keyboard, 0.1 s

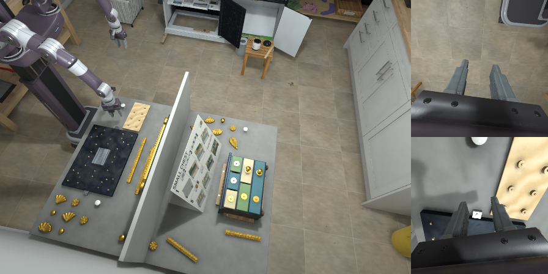R -512 1179 814, 1 100 1, 99 -1 14, 42. L -547 1101 1336, 0 100 0, -96 0 28, 41. Base. Camera 1255, 2 87 49, 100 -3 0

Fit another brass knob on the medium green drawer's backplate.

B -5 -7 0.0
